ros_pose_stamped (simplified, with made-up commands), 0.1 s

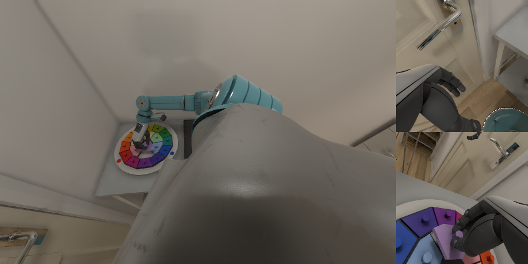R 424 -349 92, 0 0 -100, 24 97 0, 5, tips 16 36 124, 24 56 125, 7 56 125. L 312 109 172, -37 -30 -88, -87 -22 44, 60, tips 15 -9 124, 21 -84 125, 4 -84 125. Base. Head -73 52. Camera 57 -72 672, 18 -59 -78, -96 -29 0
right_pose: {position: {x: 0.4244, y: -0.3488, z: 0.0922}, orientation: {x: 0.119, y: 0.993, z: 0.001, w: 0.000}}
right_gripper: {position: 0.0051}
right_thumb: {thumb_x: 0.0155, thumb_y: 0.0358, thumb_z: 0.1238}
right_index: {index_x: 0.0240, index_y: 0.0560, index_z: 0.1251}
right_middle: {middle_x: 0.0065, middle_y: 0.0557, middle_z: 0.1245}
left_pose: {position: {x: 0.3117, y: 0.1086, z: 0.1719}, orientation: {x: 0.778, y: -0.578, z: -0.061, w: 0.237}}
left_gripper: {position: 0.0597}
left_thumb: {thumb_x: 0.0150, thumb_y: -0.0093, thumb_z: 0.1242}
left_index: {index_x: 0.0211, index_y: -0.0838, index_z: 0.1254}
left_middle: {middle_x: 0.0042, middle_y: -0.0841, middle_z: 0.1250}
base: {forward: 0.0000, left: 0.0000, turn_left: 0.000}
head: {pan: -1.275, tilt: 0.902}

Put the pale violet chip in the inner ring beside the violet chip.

right_pose: {position: {x: 0.4344, y: -0.3300, z: 0.0712}, orientation: {x: 0.040, y: 0.999, z: 0.001, w: 0.000}}
right_gripper: {position: 0.0000}
right_thumb: {thumb_x: 0.0161, thumb_y: 0.0439, thumb_z: 0.1214}
right_index: {index_x: 0.0228, index_y: 0.0514, index_z: 0.1239}
right_middle: {middle_x: 0.0061, middle_y: 0.0527, middle_z: 0.1232}
left_gripper: {position: 0.0600}
left_thumb: {thumb_x: 0.0149, thumb_y: -0.0091, thumb_z: 0.1240}
left_index: {index_x: 0.0211, index_y: -0.0841, index_z: 0.1254}
left_middle: {middle_x: 0.0042, middle_y: -0.0841, middle_z: 0.1249}
